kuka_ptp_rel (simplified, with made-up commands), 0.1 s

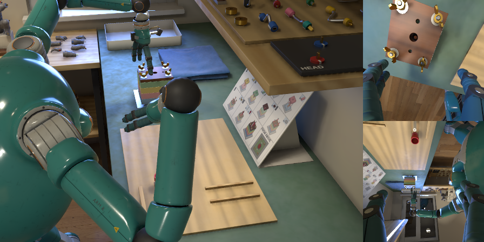R joints 41 66 39 128 131 -102 -105, 302 -243 332, 8 76 -64, -100 10 -1, 126, tips 0 -75 146, 12 74 147, -12 74 147. L joints 121 92 -98 97 -73 83 -62, 496 397 178, 0 0 -100, 2 -100 0, 125, tips 0 72 146, 12 -70 147, -12 -71 147. Torso joints 417. Base. Camera -23 -1096 877, 35 78 -52, 91 -42 0

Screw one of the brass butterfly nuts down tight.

L: PTP_REL {A1 0.14, A2 -0.03, A3 0.10, A4 -0.20, A5 0.08, A6 0.28, A7 0.39}
L: GRIP(104.0)
L: SET_thumb({thumb_x 0.0, thumb_y -1.7, thumb_z 0.3})
L: SET_index({index_x 0.0, index_y 1.8, index_z 0.3})
L: SET_middle({middle_x 0.0, middle_y 2.3, middle_z 0.3})
